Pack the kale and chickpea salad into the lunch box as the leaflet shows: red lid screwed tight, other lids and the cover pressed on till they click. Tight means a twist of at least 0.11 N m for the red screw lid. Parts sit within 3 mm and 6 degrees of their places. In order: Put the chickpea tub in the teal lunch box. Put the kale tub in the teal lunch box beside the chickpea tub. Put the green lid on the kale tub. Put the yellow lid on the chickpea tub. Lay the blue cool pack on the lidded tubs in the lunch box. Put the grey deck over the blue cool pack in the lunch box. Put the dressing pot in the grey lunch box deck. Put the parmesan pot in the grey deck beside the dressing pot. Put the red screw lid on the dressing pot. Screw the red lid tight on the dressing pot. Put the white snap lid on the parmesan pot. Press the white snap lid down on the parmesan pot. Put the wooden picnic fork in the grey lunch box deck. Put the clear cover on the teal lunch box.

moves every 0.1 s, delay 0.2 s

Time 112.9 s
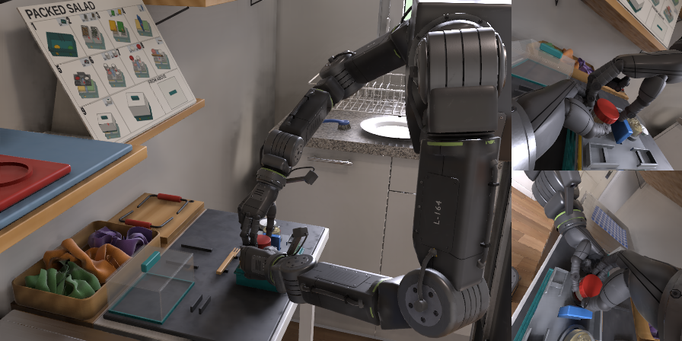C521 R504640514500600500439500421043t512510605i520566605m505566605r492534555l482533550e556568591 L504646513512531594599499488021t513485605i513440606m505462553r491464547l482465543e567608415

R501500499500514500500i500494500m500495500
R501500499500521500500t500502500i500499500m500499500
R500500500500526500500t501510499i499496499m500496498r500500499e515520494
R500499501501528501500t502519497i499493498m499493497r500500497l500500498
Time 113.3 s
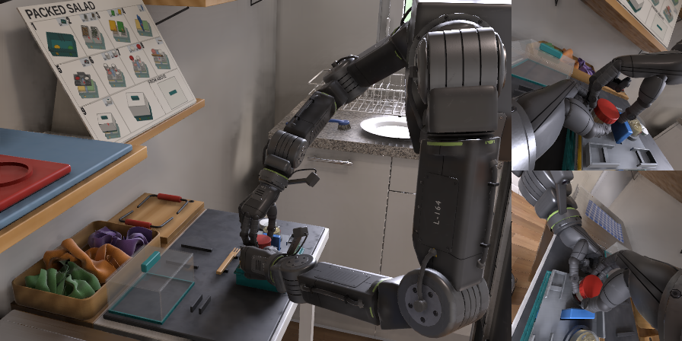C521 R504641514500600500430500429040t512508605i520560606m506561606r492534555l482533550e558571590 L504646513512531594599499488021t513485605i513440606m505462553r491464547l482465543e567608415

R500499501501527501500t502522496i499490497m499489496l501500498
R500499501500524501500
R500499500500516501500t504522496i498489497m499487496r499500498l501500498 Lt501479494i503523492
Rt506522496i498490498r499500498
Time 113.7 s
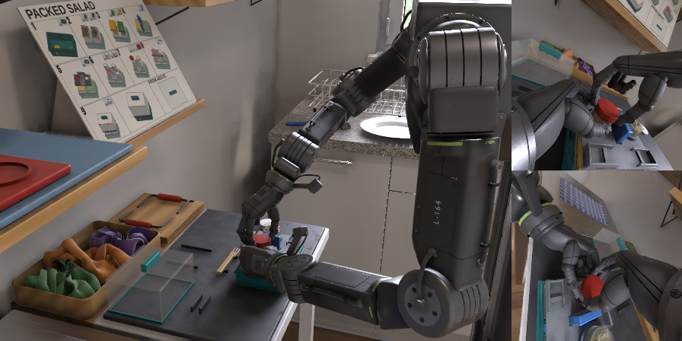C521 R504641514500600500411500455036t510512604i520559605m506562605r492534553l483533548e563578588 L504646513512531594599499488021t514484605i513439606m505462553r491464547l482465543e567608415

Rr500500498l500500498
hold
Rt507523496r500500498l500500498
R501500500500499500500
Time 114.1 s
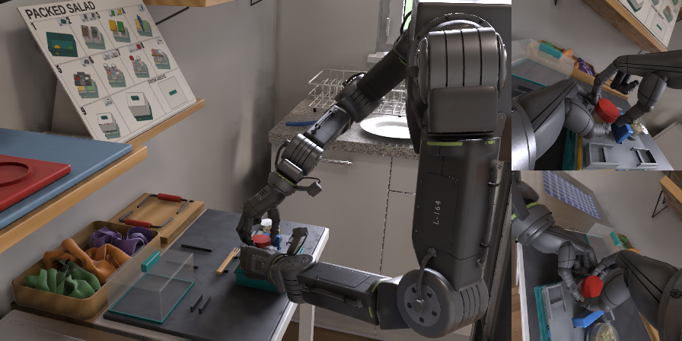C521 R504640514499600500407499464036t510511604i520559605m506562605r492534551l483533546e565582586 L504646513512531594599499488020t514484604i514439606m505462553r491464547l482465543e567608415

R501500500500490500500
R501499500501483500500r500501498l500501499
R501499500500485500500
hold
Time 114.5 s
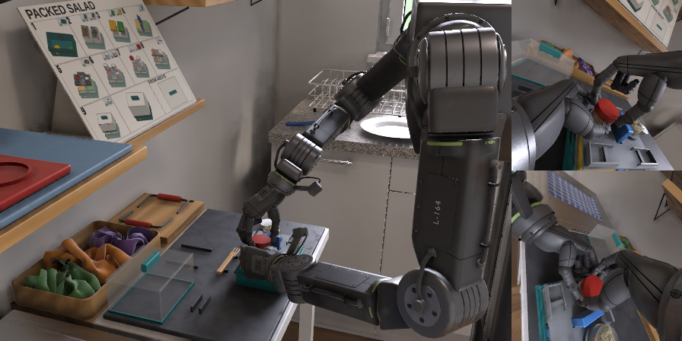C521 R504641514499600500409499458036t512511605i520559605m505561605r492534549l482533545e565581586 L504646513512531594599499488020t513484604i514439606m505462553r491464547l482465543e567608415

R501499499500497499500t501523495r500501499l500501499
hold
hold
hold
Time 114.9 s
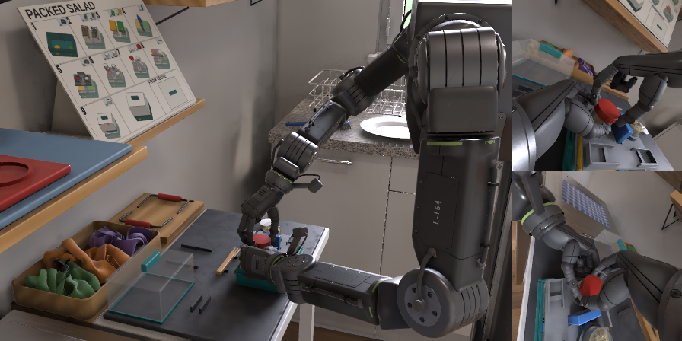C521 R504641514500600500414500449036t515511605i520559605m505561605r492535547l482534543e563578588 L504646513512531594599499488021t513484604i514440606m505462553r491464547l482465543e567608415

Rt500517497i499492498m500491498 L501499499t501484497i501517495
Rt500506499i500497499m500497499 L501499498t500495499i500506499
R501497500t500499500i500501500m500501500 Lt500501500i500499500
R501495500t500499500i500501500m500501500 L500499496t500501500
R501487501t500499500i500502500m500502500 L500497492t500501500i501498500
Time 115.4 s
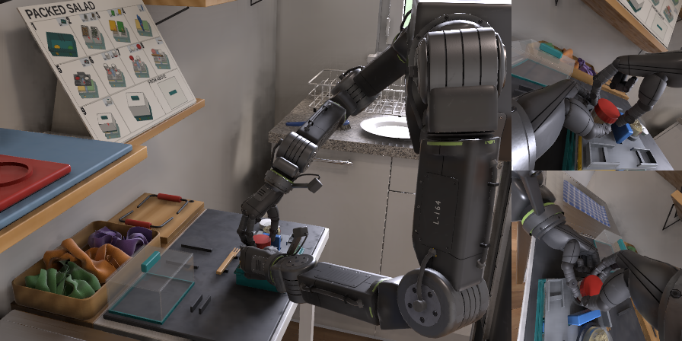C521 R504641514500600500414500449037t514511605i520560605m505561605r492536547l482535543e563578588 L504646513512531594599499488021t514485604i513439606m505462553r491464547l482465543e567608415

R502480505500499500500t500498500i500502500m500502500 L499495487t500502500i501498500
R503481521500495500500t500495500i500507500m500506500r500499501l500500501e505476519 L499493481t499505500i500494500m500500502r500501501l500501501
R504489539500491500500t499496500i500509500m500507500r500498503l501498502e513467527 L498491477t499508500i499490500m500501505r500500503l500500502
R506500554500489500500t499499500i500507500r500499505l500499504e519463529 L497490479498503502500t499506500m500502506r500501503l500501503
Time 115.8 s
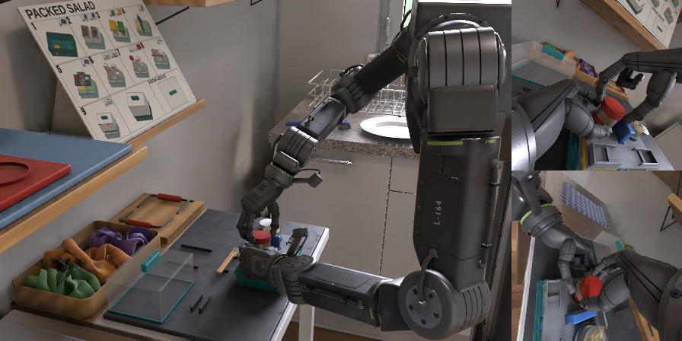C521 R504637515500600500414500448041t514509605i520562605m505564605r492536547l482535543e563576589 L504645511511531594599499488025t514487604i514437606m505462553r491464547l482465543e567608413

R506508560500488500500t499502500l500499503 L495490485496505505500m500501506r500503504l501502503
R506513561500488500500r500500502 L492491486494509508500i499499499m500500505r500501505l501502504
R506514561500488500500r500500502l500500501 L490492484491512510500
R506514561500488500500l500500501 L489492481490514512500r500499503l500500503
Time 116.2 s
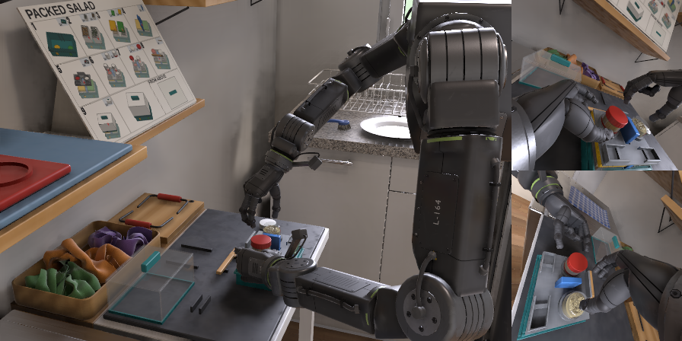C521 R506636531500600500422500438051t513506605i520570605m505570605r492534552l482533546e569564599 L503642504513534593599501485035t513494604i513427606m505464559r491466551l482466546e562605403

R505513562500488500500r500500502l500500501 L489492479489515513500
R505513562501488500500r500500502l501500503 L490492480489516513500
R505514561500488500500 L490491481488516513500
R506520554500489500500l500500501 L490492482488515513500
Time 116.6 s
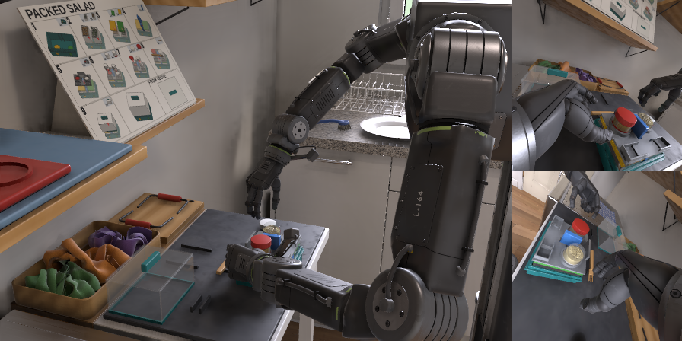C521 R507641554500600500432500427050t513508605i520571605m505571605r492534554l482533548e573554604 L499640498522547586594512470036t513494604i513428605m505464562r492466555l482467550e551599394

R505527545499490501500 L490492481488515513500
R504529529500493501500 L490492481488515513500
R502525515 L490492481489516513500
R501515504l501500501 L490492481489516512500
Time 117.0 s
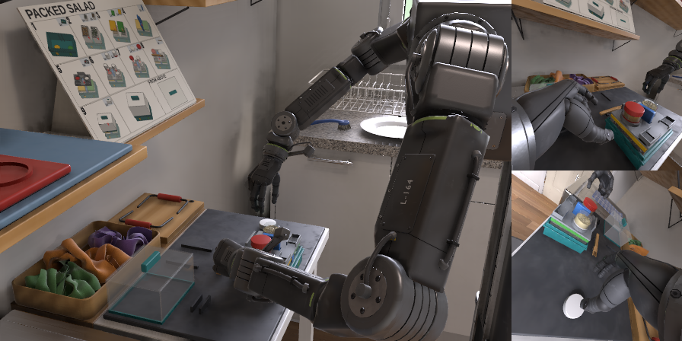C521 R509648574500600500442500418050t513508605i520571605m505571605r492534555l482533550e576557604 L496638491528563573584520450036t513494604i513428605m505464562r492466555l482467550e542592388

R501507500 L490492481489515512500
L490492481488515513500
L491492481488515513500e483482493
L491492482489515513500
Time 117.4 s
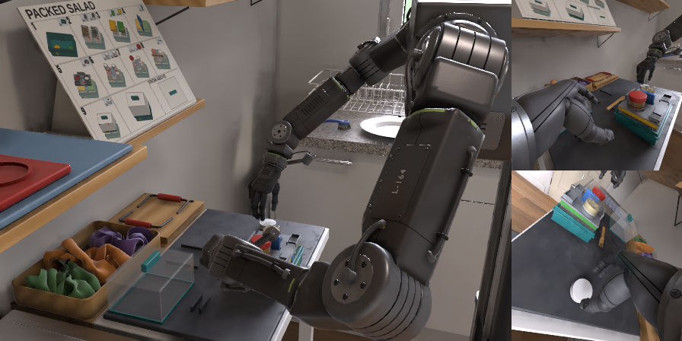C521 R509655578499600500445500417050t513508605i520571605m505571605r492534555l482533550e575562602 L492636484530577557569524432036t513494604i513428605m505464562r492466555l482467550e536587385

L492493483489514512500
L493495486491512510500
L496496489493509507500
hold
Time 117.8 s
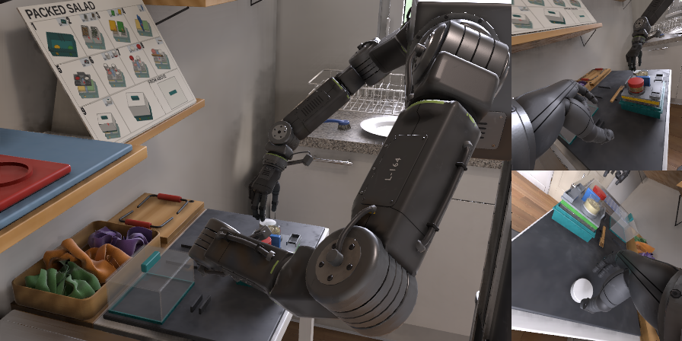C521 R509655578499600500445500417050t513508605i520571605m505571605r492534555l483533550e575562602 L488633477525588540552523417036t513494604i513428605m505464562r492466555l482467550e531581382

L500499497
hold
hold
hold
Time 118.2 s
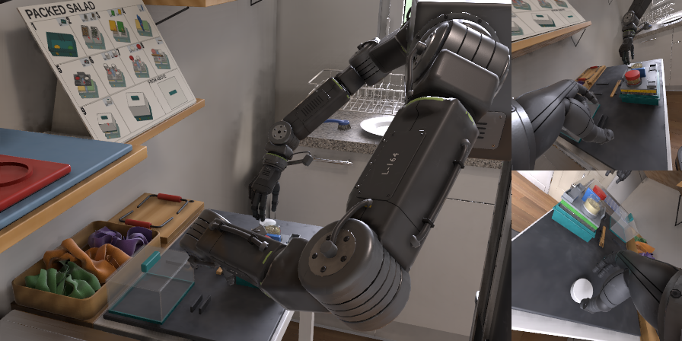C521 R509655578499600500445500416050t513508605i520571605m505571605r492534555l483533550e575562602 L487633474523592533544520412036t513494604i513428605m505464562r492466555l482467550e529579382

R502507500500500499500t499498500i500502500m500503500
R503515500
R503519500500501499500m500502500
R501518500t500499500
R501512500
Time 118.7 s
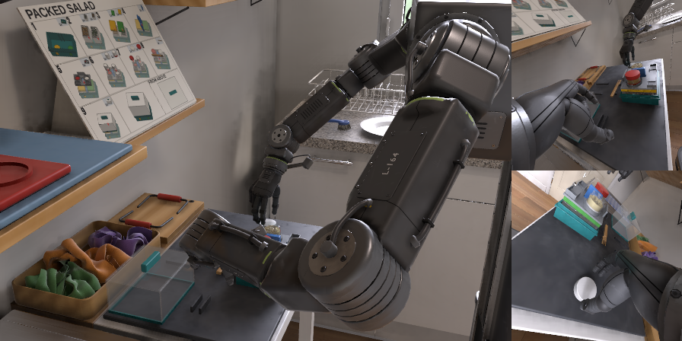C521 R509658578500600500445500417054t513506605i520572605m505573605r492534555l483533550e574564601 L487633474523592533544520412036t513494604i513428605m505464562r492466555l482467550e529579382

hold
hold
hold
hold
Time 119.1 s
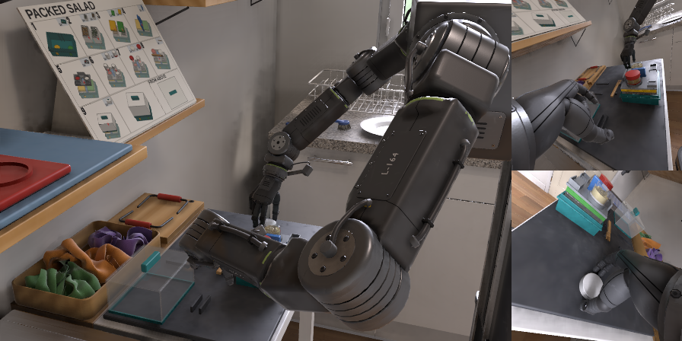C521 R510663578501600500444500417054t513506605i520572605m505573605r492534555l483533550e573567599 L487633474523592533544520412036t513494604i513428605m505464562r492466555l482467550e529579382

hold
hold
R501498500
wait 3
R500500499t500502500i500497500m500497500
R500501498t500505500i500495500m500495500
R500500498500499501500m500495500
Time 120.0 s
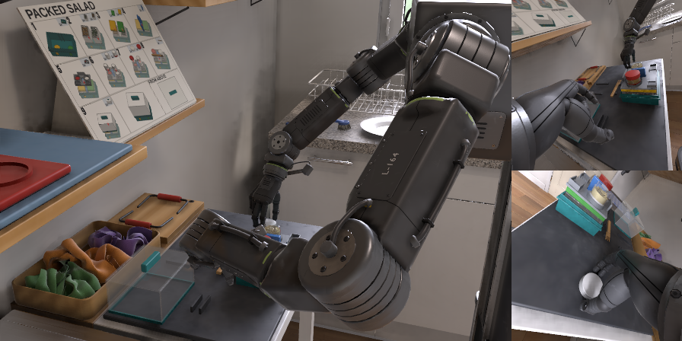C521 R510662578501600500444501417054t513506605i520572605m505573605r492534555l483533550e574567599 L487633474523592533544520412036t513494604i513428605m505464562r492466555l482467550e529579382

R501500499t500504500i500495500m500495500
Rt500504500i500495500m500495500
Rt500504500i500495500m500495500
Rt500504500i500495500m500495500
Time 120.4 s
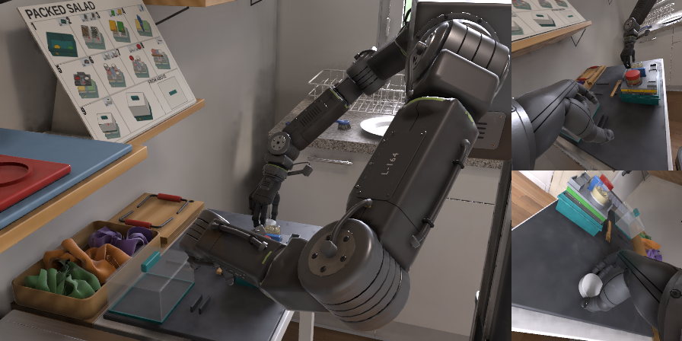C521 R509663578500600500445500417043t513511605i520566605m505567605r492534555l483533550e573568599 L487633474523592533544520412036t513494604i513428605m505464562r492466555l482467550e529579382

Rt500499500i499500500m500497500
Rt500508499i499496499m500497499l500500499
Rt501518497i499493499m500493498r500500498l500500498
Rt502525495i499489498m500490497
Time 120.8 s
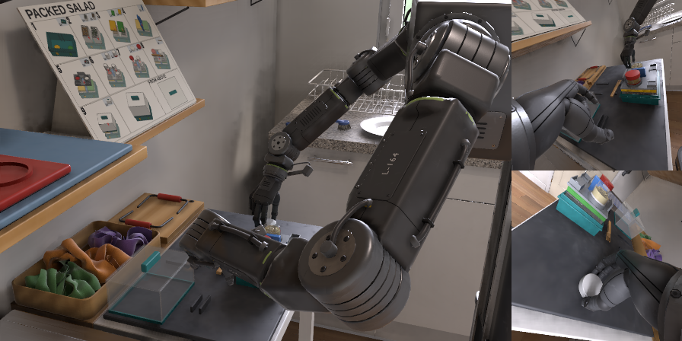C521 R509663578500600500445500417040t513511605i520564606m505563606r492534555l483533550e573568599 L487633474523592533544520412036t513494604i513428605m505464562r492466555l482467550e529579382

Rt502523495r500500497l500500498
Rt502523494i499487497m500487496l500500498
R501497499r500500498
R501489499r500500498l501500498
R501478498500501500500e502483509
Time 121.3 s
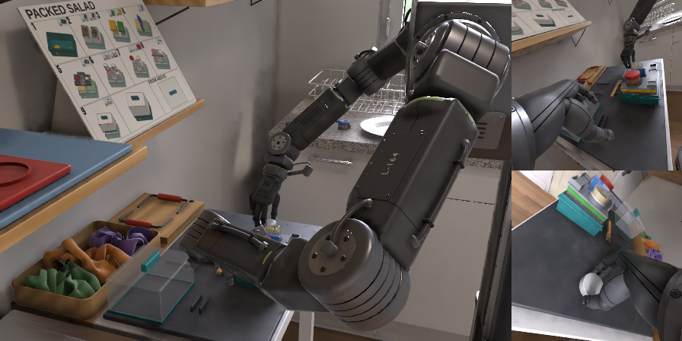C521 R509663578500600500445500417036t513514604i521563605m505563605r492534552l482533547e573568599 L487633474523592533544520412036t513494604i513428605m505464562r492466555l482467550e529579382

R501465492500503500500r500500498l500500498
R501456484499506500500
R501456470500509500500r500500498l500500498
R502463458500513499500
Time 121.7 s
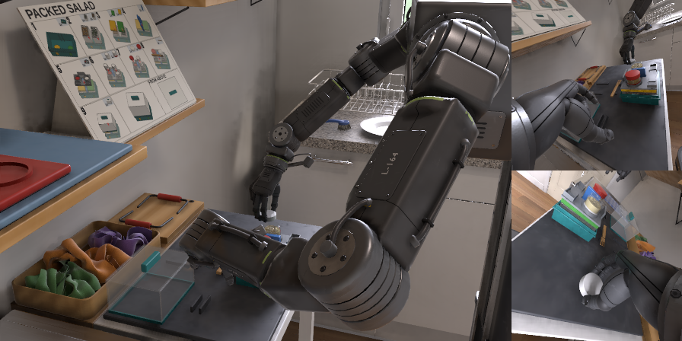C521 R509654577500600501443500418036t513514604i521562605m506563605r492534550l482533545e575562602 L487633474523592533544520412036t513494604i513428605m505464562r492466555l482467550e529579382

R502472452500515500500
R502479450499515500500r499501499l500501499
R502482447498515500500
R502482444498517500500
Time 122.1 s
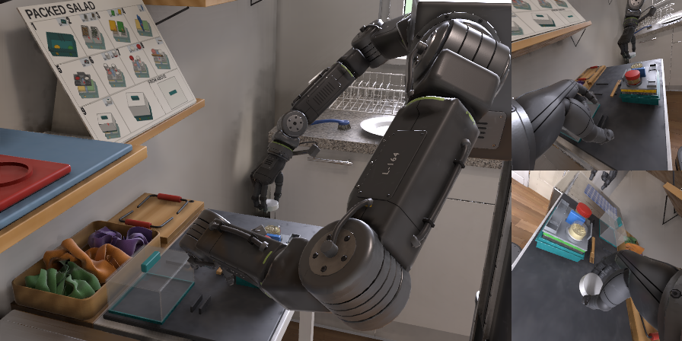C521 R510642563500600502431501428036t513514604i521562605m506563605r492534548l482533544e576552606 L487633474523592533544520412036t513494604i513428605m505464562r492466555l482467550e529579382

R501482444499519500500
R500482446500519501500
R500489455500516502500r500501499l500501500
R500500469500511502500
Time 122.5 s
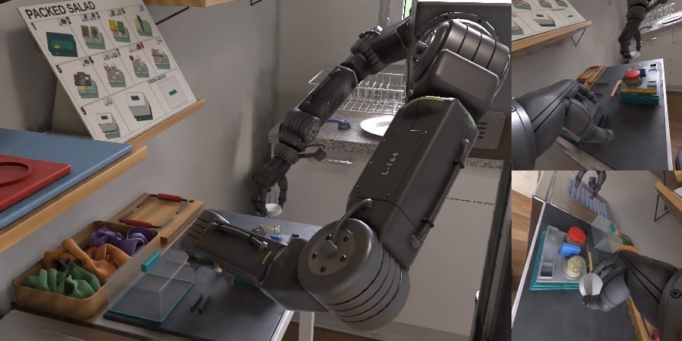C521 R511636543501600500418501443036t513514604i521562605m506563605r491535548l482534543e576556604 L487633474523592533544520412036t513494604i513428605m505464562r492466555l482467550e529579382

R500506483499506501500
R501506493
hold
hold
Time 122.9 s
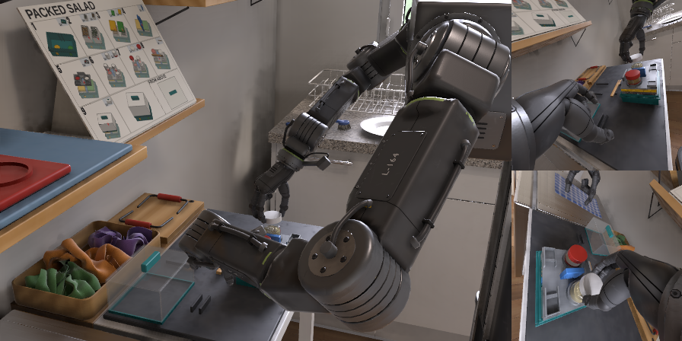C521 R510635533500600500411500454036t513514604i521562605m506563605r491535547l482535543e574565600 L487633473523592533544520412036t513494604i513428605m505464562r492466555l482467550e529579382

hold
hold
R501501501501500502500
R501502502501501504500 L501499500
R501504502501501505500
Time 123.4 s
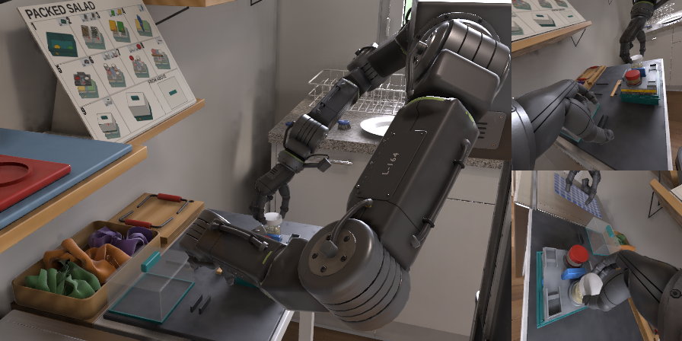C521 R511636532500600499411500454036t513514604i521562605m506563605r491535547l482535543e574565600 L487633474523592533544520412036t513494604i513428605m505464562r492466555l482467550e529579382

R502506501501501504500
R501509501
R501510500501500501500
R501508500
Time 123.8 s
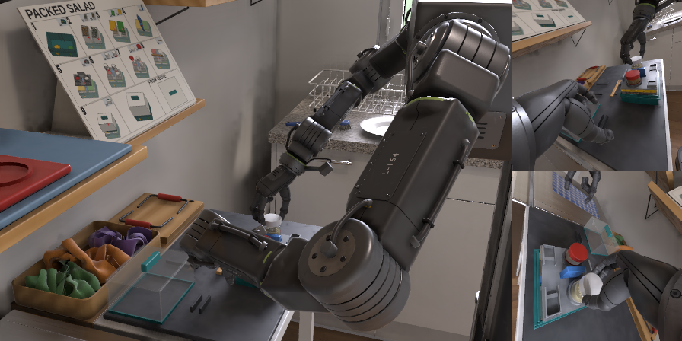C521 R511637533495600501411496455036t513514604i521562605m505563605r491535547l482535543e575567600 L487633474523592533544520412036t513494604i513428605m505464562r492466555l482467550e529579382

hold
hold
hold
R501501500
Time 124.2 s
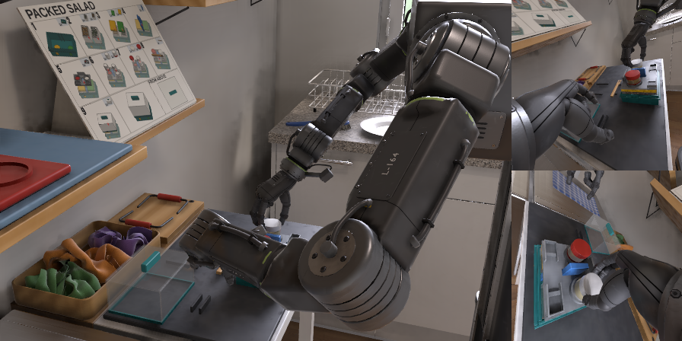C521 R510640533494600501411496455036t513514604i521562605m505563605r491535547l482535543e576569599 L487633474523592533544520412036t513494604i513428605m505464562r492466555l482467550e529579382

R501503500
R501505500
R501506500
R501507500
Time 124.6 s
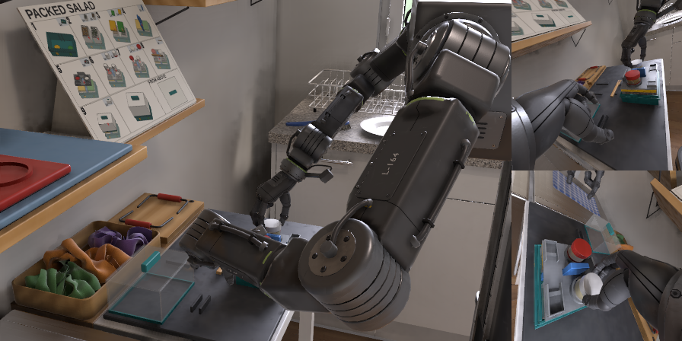C521 R511641533494600501411496455036t513514604i521562605m505562605r491535547l482535543e576569599 L487633474523592533544520412036t513494604i513428605m505464562r492466555l482467550e529579382

R501507500
hold
hold
R502502501
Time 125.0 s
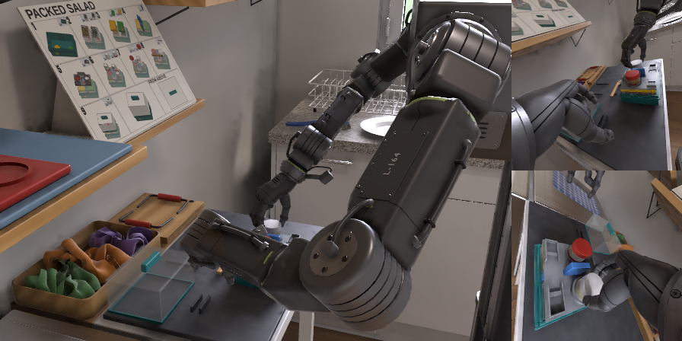C521 R510641533494600501411495455036t512513604i521561605m505562605r491535547l482535543e576569598 L487633474523592533544520412036t513494604i513428605m505464562r492466555l482467550e529579382

R502499501
hold
hold
hold
R501500500t502518497i498491499m500492498r500501500 L502497507499497500500t500497500i500504500
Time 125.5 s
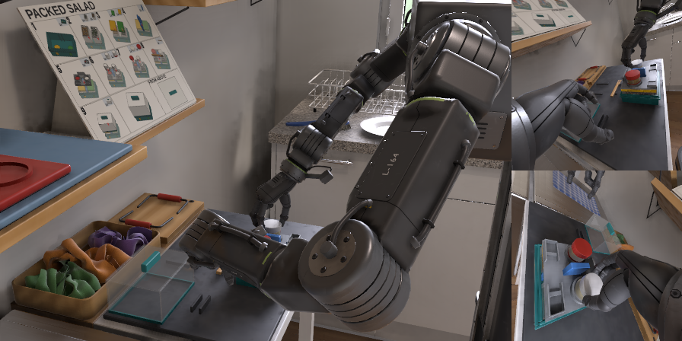C521 R510641533494600501411496455036t513513604i521562605m505562605r491535547l482535543e576569599 L487633474523592533544520412036t513494604i513428605m505464562r492466555l482467550e529579382

R501499500t501506499i499497499m500497499r500501500 L501495515498494500500t500491500i500509500
R501498500t500499500i500501500m500501500r500499500 L501495527495490499500t500488500i500513500
R501496501t500499500m500501500r500499500 L502496537494486498500t500489500i500512500
R501488501t500499500i500502500m500502500 L502497544493483498500t500491500i500504500
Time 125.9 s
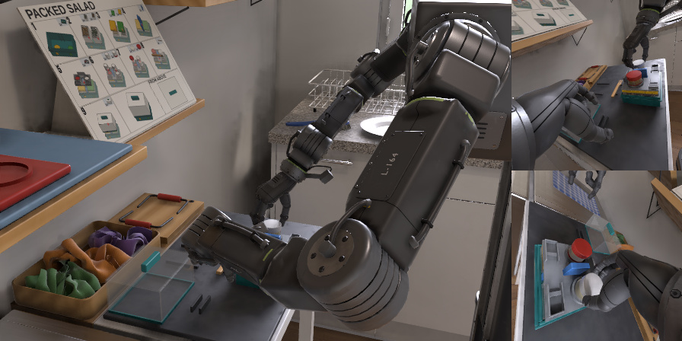C521 R511641533494600501411496455037t513513604i521562605m505562605r492536547l482535543e576569599 L487632476522592532546519414031t513491604i513432605m505464562r492466555l482467550e529579382

R503480504500500501500t500498500i500502500m500502500 L501496547492481498500t500498500i500504500
R507477517502501504500t500495500i500506500m500506500r500500501l500499501 L501496547492480499500t500497500
R511479533505501507500i499506500r500498502l500500502 L501497547492479499500i500503500
R514487546507502509500t500498500m500504500r500499505l500498504 L501498548492479499500t500490498i501509498m500500499r500500499l500500499
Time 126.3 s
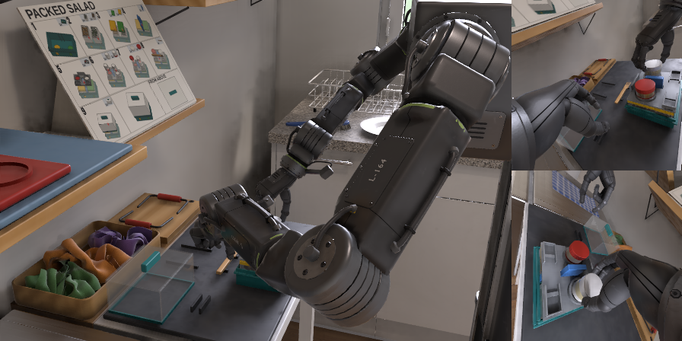C521 R511637534494600501411495455041t513511604i521565605m505565605r492535547l482535543e576567600 L487631490519594528562511422015t513480604i513441605m505464562r492466555l482467550e526586393

R516495552508502510500l500499502 L501500548492480498500t500498500i500501500m500500501r500501500l501500500
R517499555508502511500t500501500r500500503l501498503 L501504548492480498500t500501500i500498500
R517500556509502511500r500500502l501499503 L501511547492480498500i499496501r500500501l500500501
R517500554509501510500r500500502 L501522544492481499500
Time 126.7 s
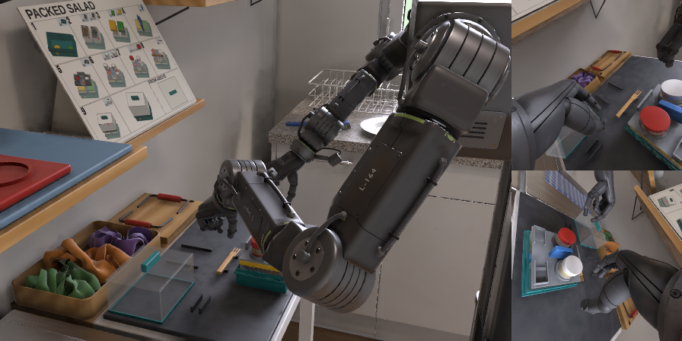C521 R514632548484598508411490456050t513507604i520570605m505570605r492534551l481533546e587559605 L486631507515596523580502439006t513474604i513448604m505464561r492466555l482467549e526595412

R516501550508501510500 L501533540492483499500
R513501539506501508500r500500502l500500501 L502543530494487499500
R509500527504501506500 L502547520496492500500
R505499514503501503500 L502541509498496500500
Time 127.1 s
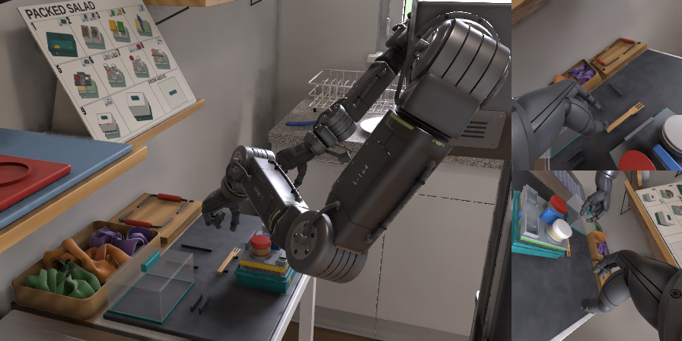C521 R519632568472594519412482457050t513508604i520570605m505570605r492534554l482532549e599549607 L486638523513598517591495460012t513478604i513444605m505464563r492466556l482467550e529599435

L502531502499498500500
L502518499
hold
R501500499
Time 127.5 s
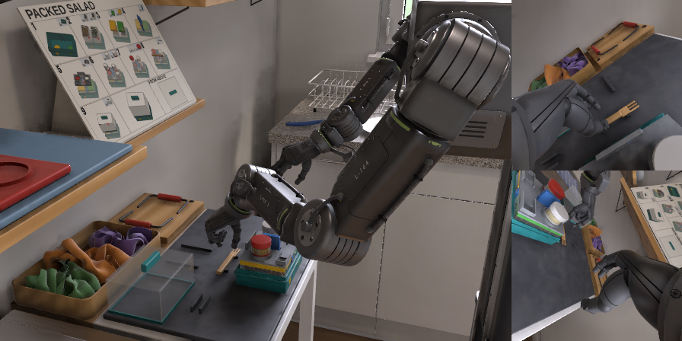C521 R521632576467592522412479457050t513508604i520570605m505570605r492534555l482532550e602546608 L486652529513598514594493467012t513478604i513444605m505464563r492466556l482467550e532600445

L501500499
hold
hold
hold
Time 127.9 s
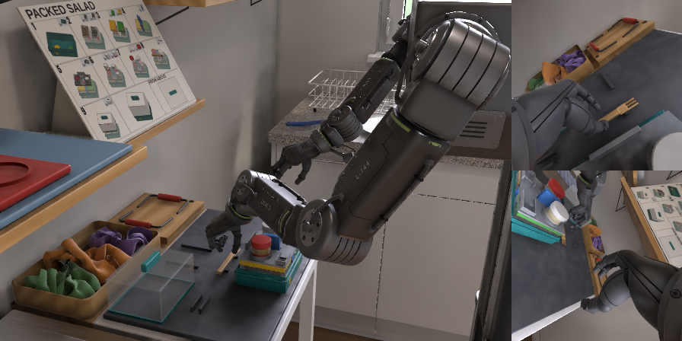C521 R521632576467592523412479457050t513508604i520570605m505570605r492534555l482532550e602546608 L486654529513598514594493468012t513478604i513444605m505464563r492466556l482467550e533600445

hold
R500499498
L501499498
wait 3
R499497489499500498500t500498500i500503500m500503500 L501490496e495499495
R495496478497499495500 L501481492501501501500
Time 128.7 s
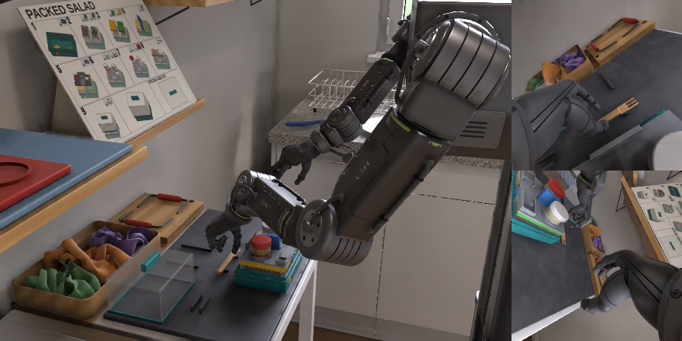C521 R521632576467592523412479457050t513508604i520570605m505570605r492534555l482532550e602546608 L486654528513598514594493467012t513478604i513444605m505464563r492466556l482467550e533600445

R490497461494499492500 L501476477502504503500
R486498448492498489500e474520498 L500476461503507505500
R484500439491498486500 L501479448504509506500
R484500436491497485500 L501481442504510507500
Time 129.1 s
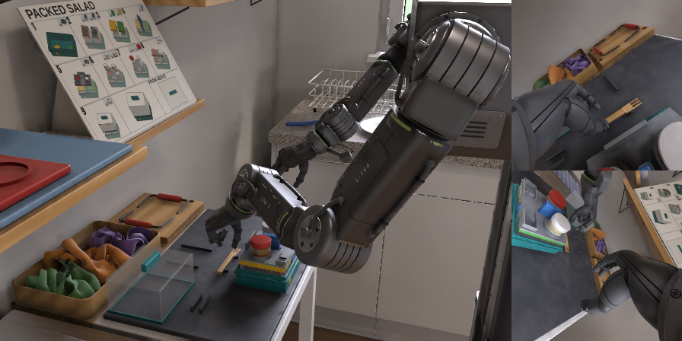C521 R519632567473595518411483457054t513506604i520573605m505573605r492534555l482532550e600549607 L486648524511598515594495465012t513478604i513444605m505464563r492466556l482467550e532600440

R485501436491498485500 L502483440504510507500
R486500440491498486500 L502483440504511508500e502485430
R488500452492498489500 L502483441504511508500e502478431
R491500465494499492500 L502484441504511507500
